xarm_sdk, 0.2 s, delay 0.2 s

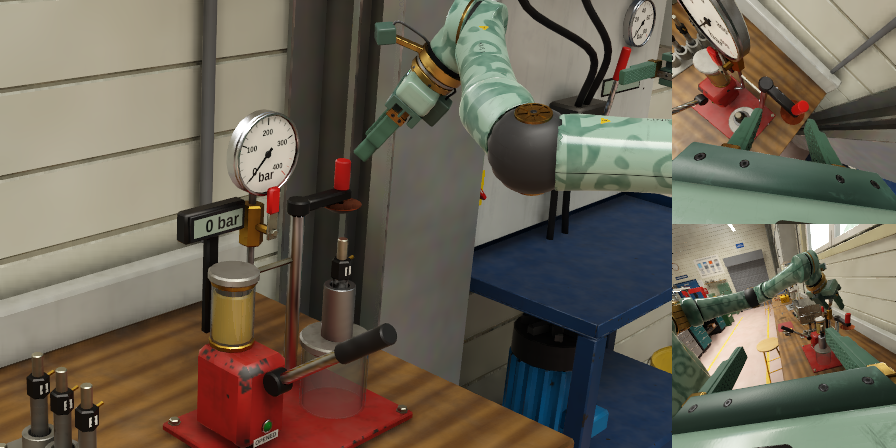R 393 -53 1312, 11 99 -7, 99 -11 2, 110. L 632 278 1230, 57 22 -79, 49 -87 11, 60. Camera -305 1375 1634, 63 -70 -34, -73 -68 6
right.set_servo_cartesian([393.0, -52.6, 1311.5, 167.9, -85.9, 95.9])
right.set_gripper_position(850)
left.set_servo_cartesian([631.7, 277.5, 1229.9, 172.4, -36.8, 33.9])
left.set_gripper_position(460)

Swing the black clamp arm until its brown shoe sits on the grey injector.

right.set_servo_cartesian([393.0, -53.0, 1311.6, 167.4, -85.9, 96.4])
left.set_servo_cartesian([664.4, 243.5, 1238.1, 180.3, -27.5, 38.8])
